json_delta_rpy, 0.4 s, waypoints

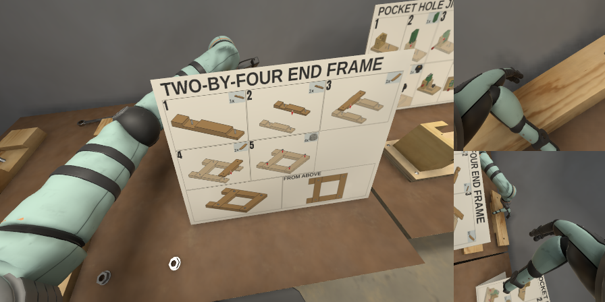R 543 -267 360, 34 -2 -94, 54 82 18, 81, tips 13 -10 103, 18 89 104, 3 90 105. L 771 82 42, 10 -31 -95, -95 -30 0, 81, tips 13 27 93, 18 -106 93, 4 -107 95. Base. Camera 219 16 375, 58 16 -80, 19 -98 -5

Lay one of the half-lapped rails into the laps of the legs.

{"right": {"position": {"x": -0.1, "y": 0.1, "z": 0.1}, "rotation": {"roll": -0.1, "pitch": -0.1, "yaw": 0.0}, "thumb": {"thumb_x": -0.1, "thumb_y": 0.1, "thumb_z": 0.0}, "index": {"index_x": 0.1, "index_y": -0.2, "index_z": 0.1}, "middle": {"middle_x": -0.1, "middle_y": -0.1, "middle_z": 0.1}}, "left": {"position": {"x": -0.4, "y": -0.3, "z": -15.5}, "thumb": {"thumb_x": -0.1, "thumb_y": 0.2, "thumb_z": -0.1}, "middle": {"middle_x": 0.0, "middle_y": 0.3, "middle_z": -0.1}}, "base": {"forward": 0.1, "left": -0.2, "turn_left": 0.0}}
